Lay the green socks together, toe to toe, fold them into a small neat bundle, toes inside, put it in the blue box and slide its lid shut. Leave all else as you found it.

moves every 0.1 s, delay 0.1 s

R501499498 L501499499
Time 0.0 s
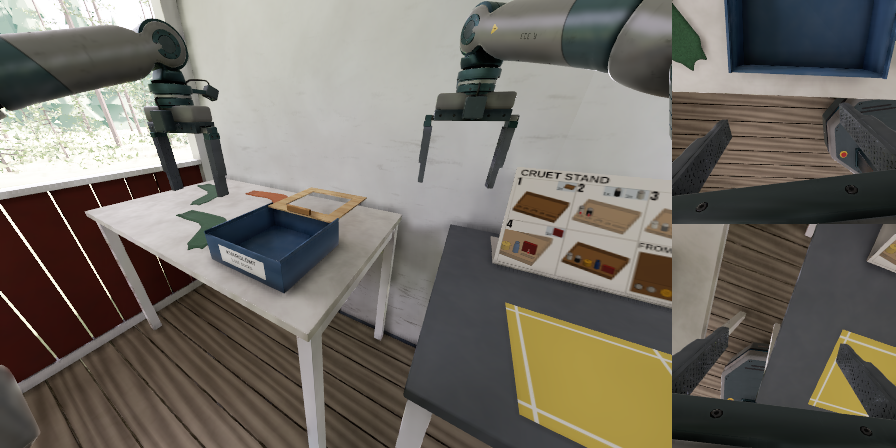C525 R566531375500600500594500466128e577489294 L421536377500600500594500466128e376497310 E520526

E493510
E477536
R500500499 E456568
E439594
E434602
E443587
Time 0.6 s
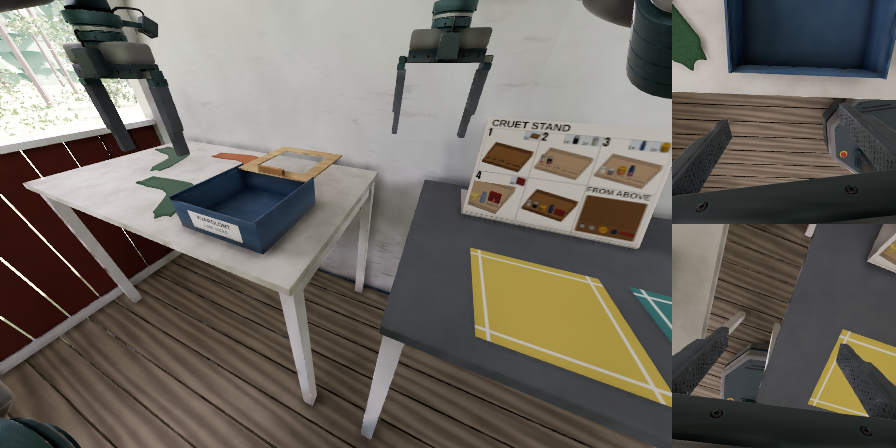C541 R539525387500600500599500484128e564483310 L396531363500600500599500484128e363492290 E509542

E464556
hold
hold
hold
hold
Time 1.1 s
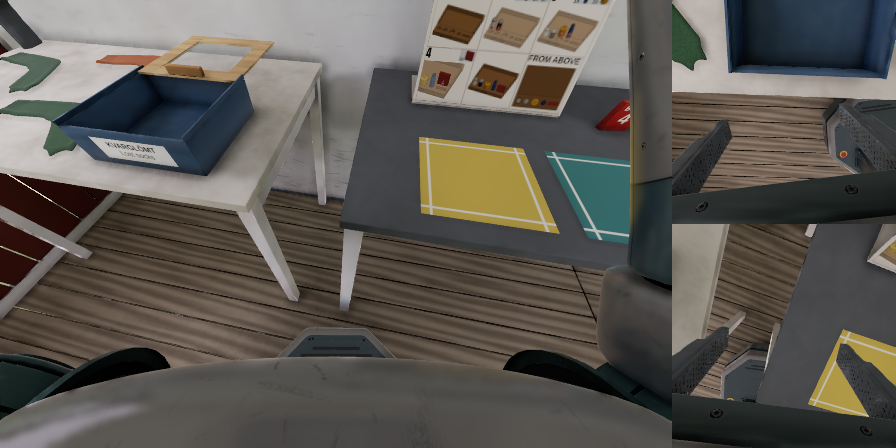C555 R513521396500600500600500500128e550479324 L376527349500600500600500500128e356487271 E500556

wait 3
R501497499 L501497498
R501494499e500496501 L501494498e500495500
R501490499e500491501 L501489499e500490500
R502486498e501485500 L501485499e500485501
R502481498e500481500 L501481499e500482501
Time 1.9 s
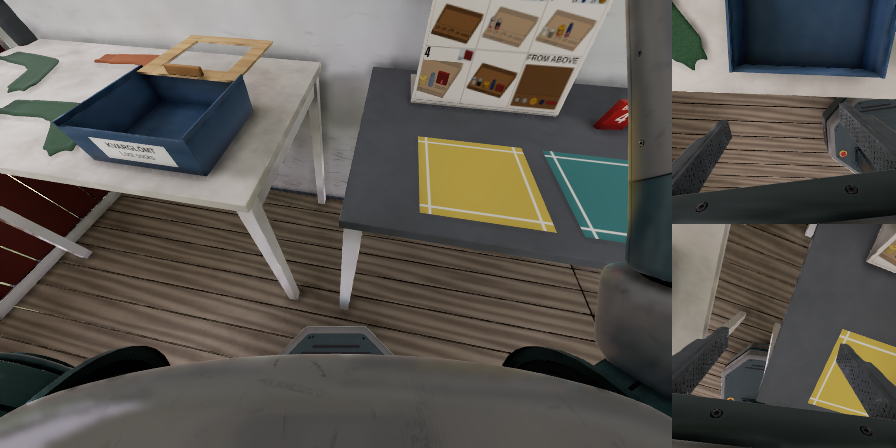C555 R513521396500600500600500500128e550479324 L375527349500600500600500500128e356487271 E500556

R502477499e500478500 L501477499e500478501
R501472499e499475501 L501472499e500473501
R501469499e498473501 L501468499e501470501
R501465499e495473501 L501464499e502468501
R501464499e495473501 L501464499e502468501
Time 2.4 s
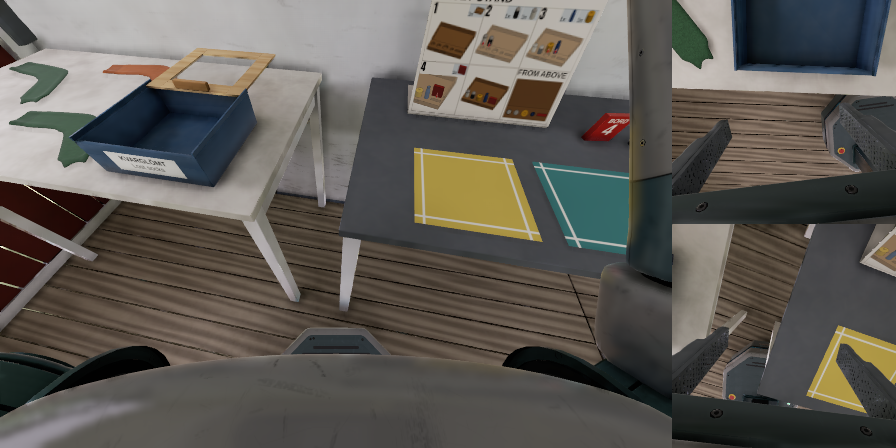C555 R513520396500600500600500500128e550479324 L375526349500600500600500500128e356487271 E500556

R501465498e496472501 L501465499e502468501
R501469498e498472501 L501468499e501470501
R501470499e499472501 L501470499e501471501
R501471499e500472501 L501470499e500471501
R501470499e500471501 L501470499e500470501
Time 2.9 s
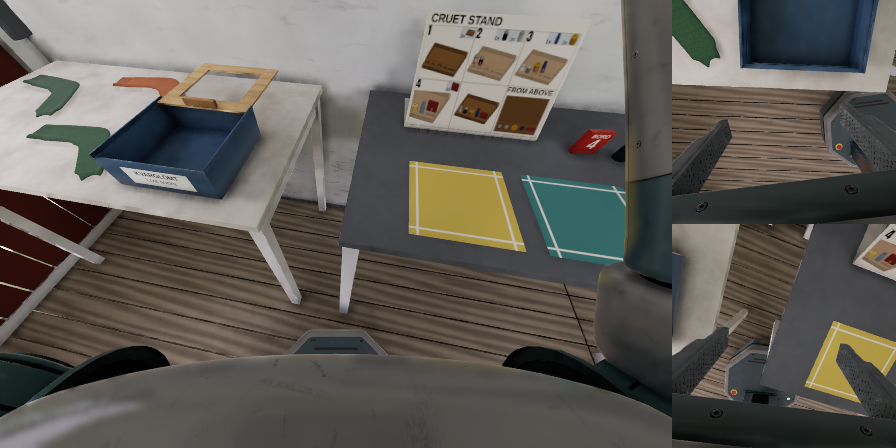C555 R513519396500600500600500500128e549480324 L375525349500600500600500500128e356487271 E500556

R501468499e499471501 L502468498e501469501
R502468499e498471501 L502467498e501469501
R502469499e499471501 L502468498e501470501
R501470498e499471501 L501469499e501470501
R501470498e500471500 L501470499e500471501
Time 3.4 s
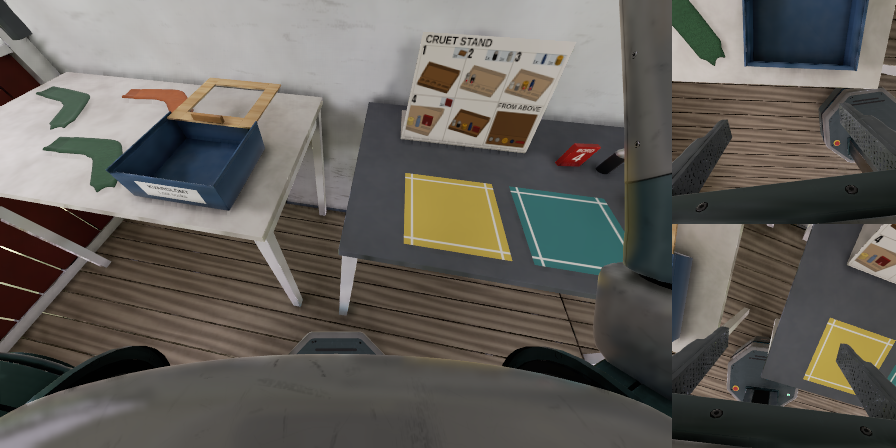C555 R513519396500600500600500500128e549480324 L375525349500600500600500500128e356487271 E500556

R501469498e498472501 L501469499e501470501
R502470499e499472501 L501470499e501471501
R502471499e499472501 L501471499e500471501
R501470499e499472501 L501470499e500471501
R501471499e500471501 L501470499e500470501
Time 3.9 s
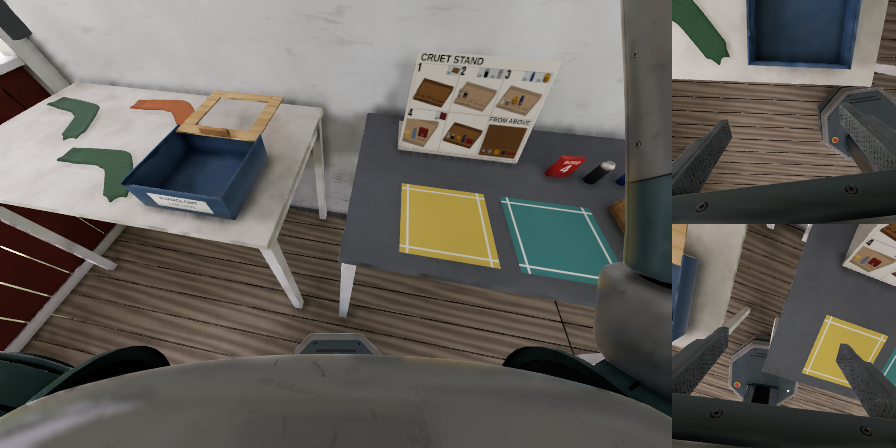C555 R513519396500600500600500500128e549480324 L375525349500600500600500500128e356487271 E500556

R501469498e499471501 L501469499e501469501
R501471498e500471501 L501470498e500470501
R502469498e499471501 L502469498e501470501
R501469499e498472501 L502468498e501470501
R501469499e498472501 L501468499e501470501
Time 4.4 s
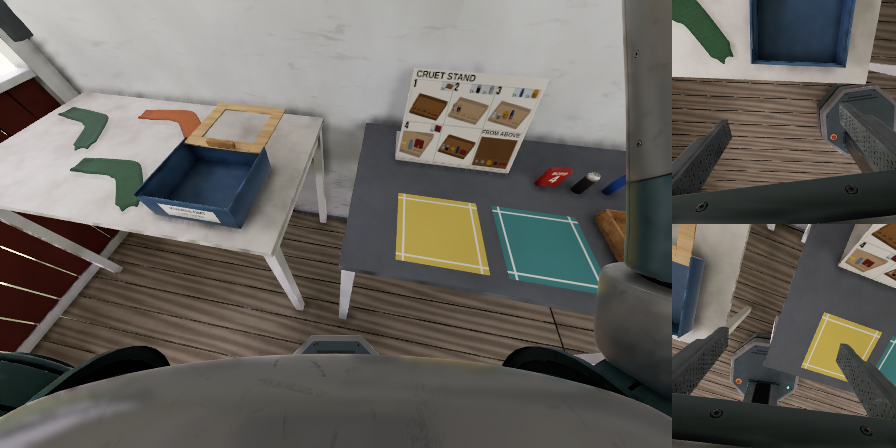C555 R513519396500600500600500500128e549480324 L375525349500600500600500500128e356487271 E500556

R501469499e498472501 L501468499e501470501
R502470498e499472501 L501469499e501470501
R502471498e500472501 L502471499e500471501
R502471498e499472501 L502470499e501471501
R501471498e499472501 L502471499e500471501
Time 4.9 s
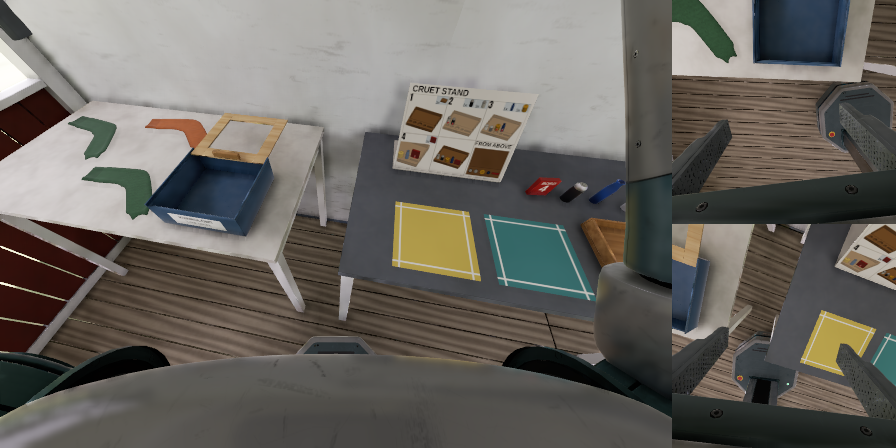C555 R513519396500600500600500500128e549480324 L375525349500600500600500500128e356487271 E500556

R501470499e499472501 L501470498e500471501
R501469498e499472501 L501469498e500470501
R501469499e498472501 L501469498e501470501
R502470498e499472501 L501469499e501470501
R502471499e499472501 L501470499e501471501
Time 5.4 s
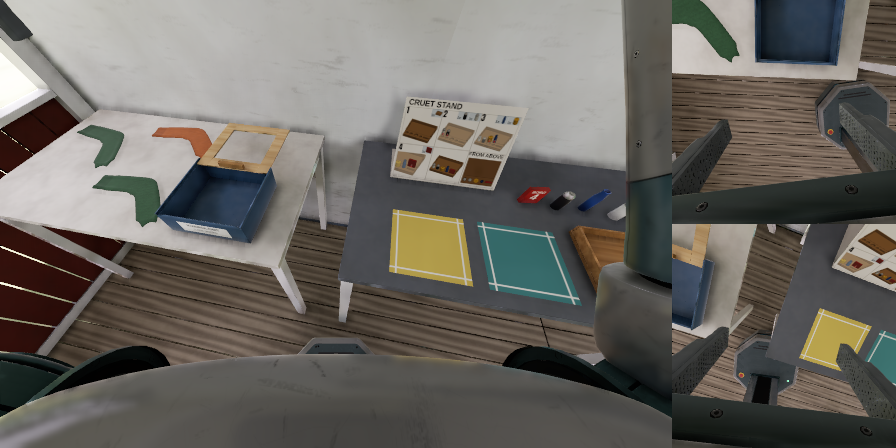C555 R513519396500600500600500500128e549480324 L375525349500600500600500500128e356487271 E500556

R502472498e500472501 L501471499e500471501
R501473498e501472501 L502473499e500472501
R501476498e503471500 L502476498e499473500
R501480498e503475500 L502479498e499477500
R502484498e501482501 L501484498e499483501
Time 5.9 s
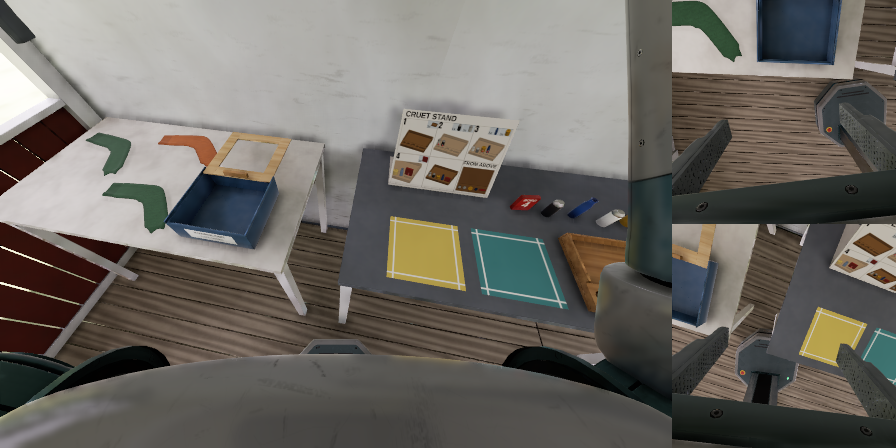C555 R513521396500600500600500500128e550479324 L376526349500600500600500500128e356487271 E500556

R502489498e500490501 L501488499e500489501
R501493499e499496501 L501493499
R501497499e498499501
hold
hold
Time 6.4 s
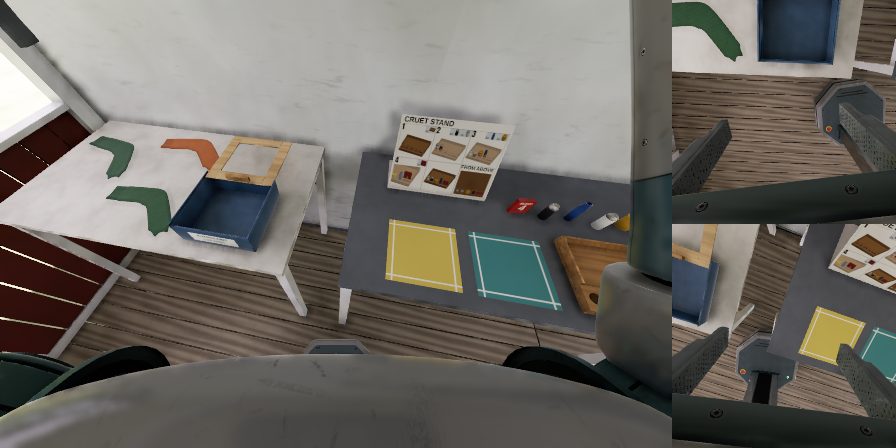C555 R513521396500600500600500500128e550479324 L375527349500600500600500500128e356488271 E500556

hold
hold
B500502500
B501505499
B502509498
B503513498
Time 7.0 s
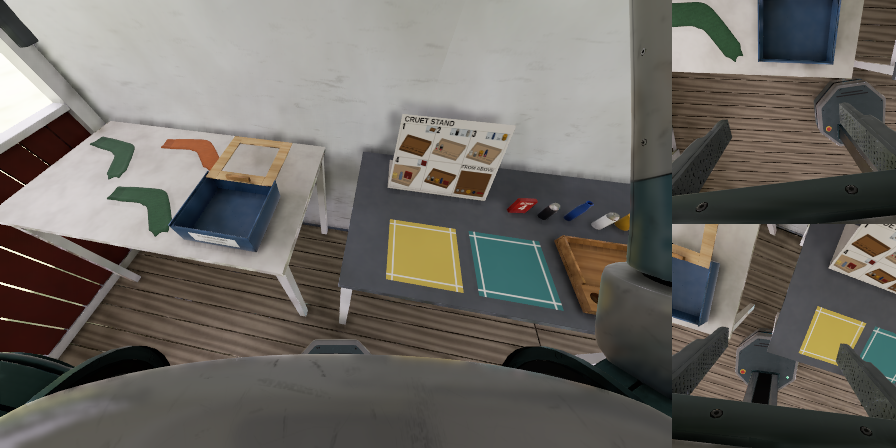C555 R513521396500600500600500500128e550479324 L375527349500600500600500500128e355488271 E500556

B504516498
B505520497
B505523496
B506527496
B507530495
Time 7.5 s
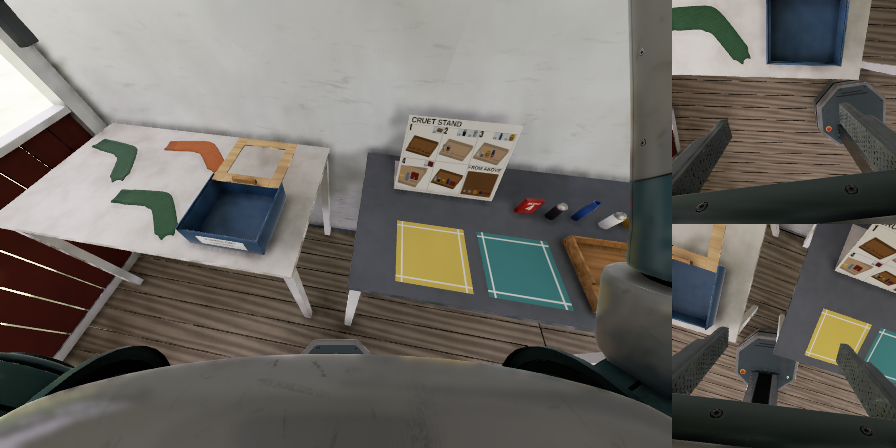C555 R513521396500600500600500500128e550479324 L375527349500600500600500500128e355488271 E500556

B508534495
B508537494
B509540494
B510543493
B510546493
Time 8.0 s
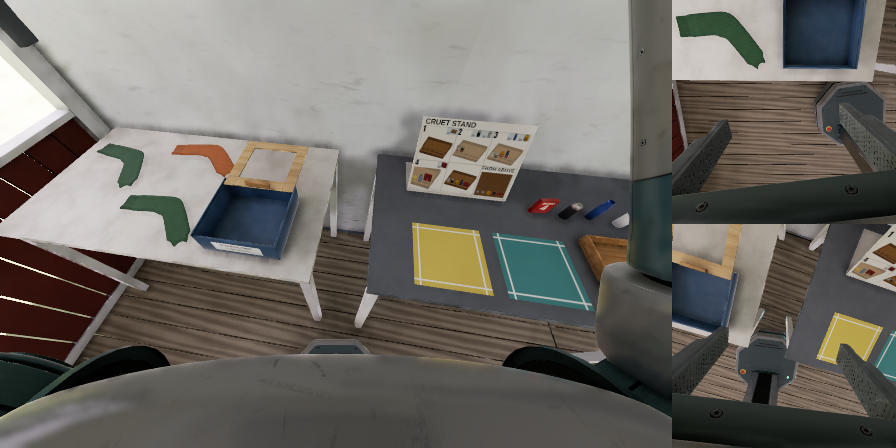C555 R513521396500600500600500500128e550479324 L375527349500600500600500500128e355488271 E500556

B511548492
B511551492
B512554491
B513556491
B514558491
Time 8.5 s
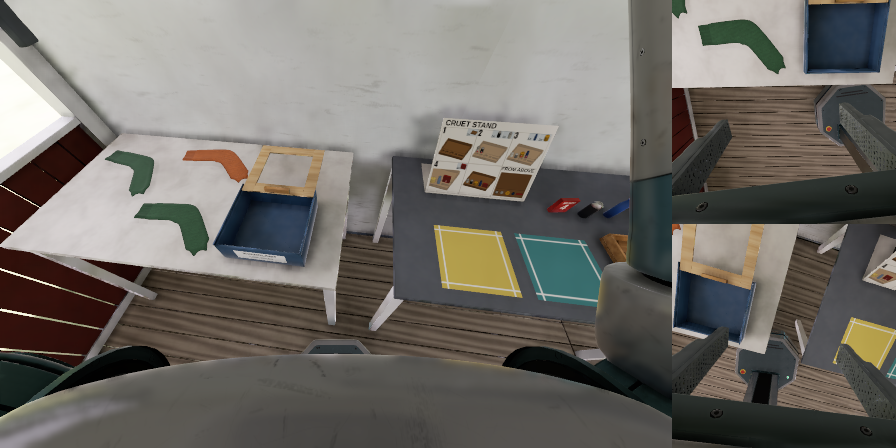C555 R513521396500600500600500500128e550479324 L375527349500600500600500500128e355488271 E500556

B514560491
B514562490
B514563490
B514565489
B515566489
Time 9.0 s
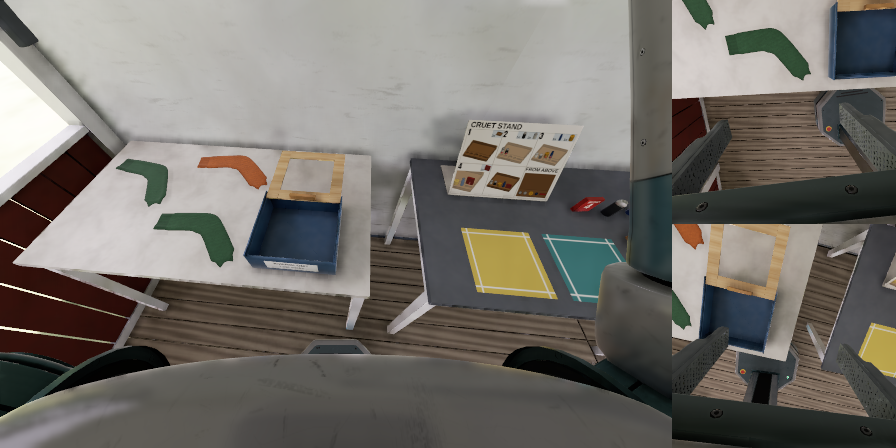C555 R513521396500600500600500500128e550479324 L375527349500600500600500500128e356487271 E500556

B516567489
B516568490
B516569489
B516569489
B516569489
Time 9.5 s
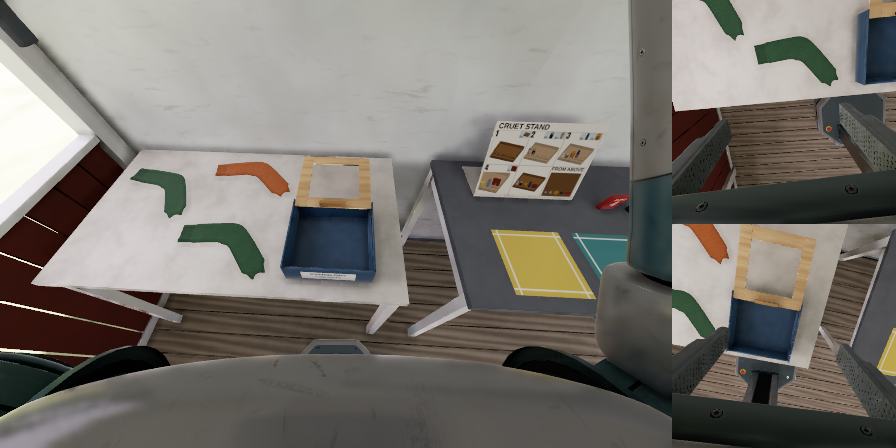C555 R513521396500600500600500500128e550479324 L375527349500600500600500500128e356487271 E500556

B516569489
B516569489
B516568489
B515568489
B515568489
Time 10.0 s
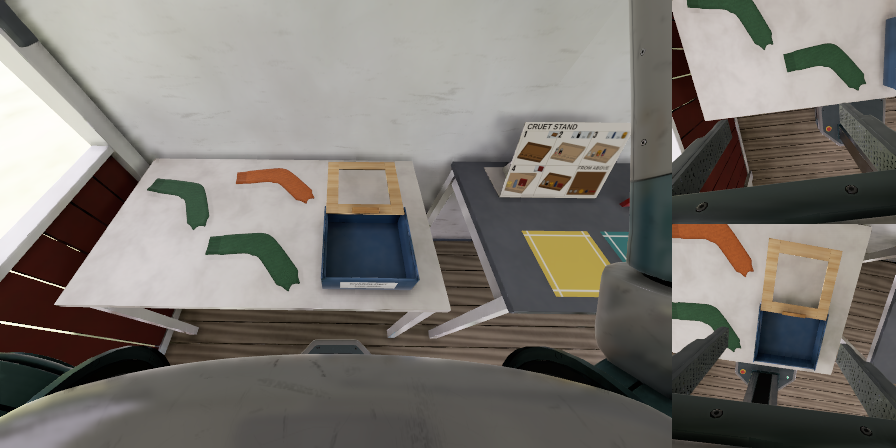C555 R513521396500600500600500500128e550479323 L375527349500600500600500500128e356487271 E500556

B515567489
B515565490
B515564490
B514562490
B514561490
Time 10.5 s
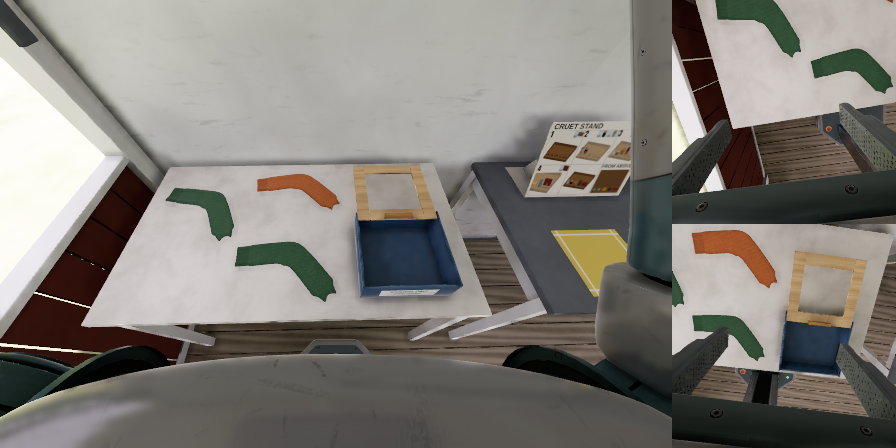C555 R513521396500600500600500500128e550479323 L375527349500600500600500500128e356487271 E500556

B513559491
B513557491
B512554491
B512552492
B512550492
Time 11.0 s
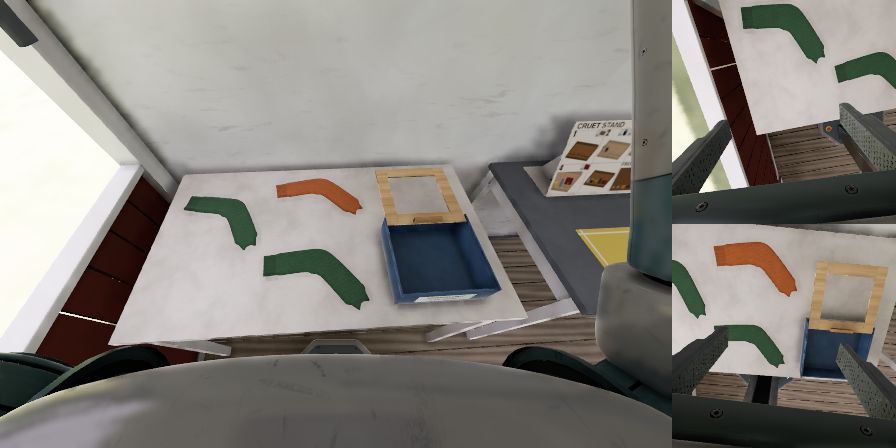C555 R513521396500600500600500500128e550479323 L375527349500600500600500500128e356487271 E500556

B511547492
B510544493
B509541494
B509538494
B508535494
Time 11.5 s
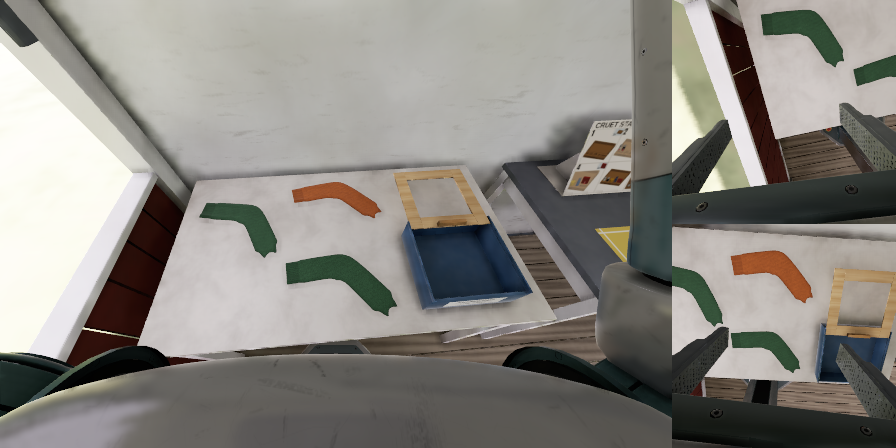C555 R513521396500600500600500500128e551479323 L376527349500600500600500500128e356487271 E500556

B507531495
B506528496
B505525496
B505522496
B504518497
